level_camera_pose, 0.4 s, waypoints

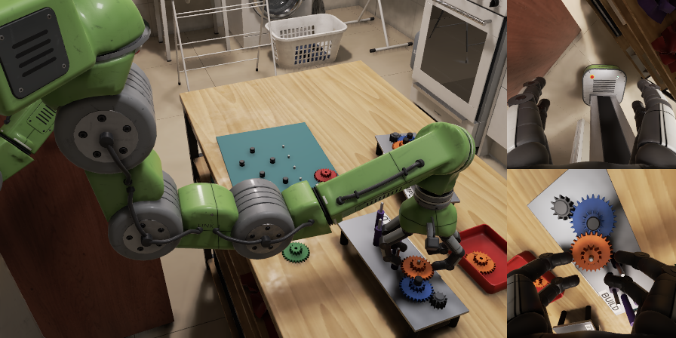R 279 686 605, 0 100 -1, -98 0 19, 52, tips 18 -31 131, 18 37 131, -18 25 130, -18 -25 130. L -365 656 902, 0 100 0, 90 0 -44, 126, tips 18 74 147, 18 -74 147, -18 -74 147, -18 74 147. Base. Camera 762, -2 61 79, 100 4 0
R570671401500600499402500519052t500500500i500500500m500500500r500500500 L409664476500600500590500456126t500500500i500500500m500500500r500500500 B500500500

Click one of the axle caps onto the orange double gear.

R568658404500600500401500516039t500503500i500491500m500499500r500501500 L409664475500600500590500456126
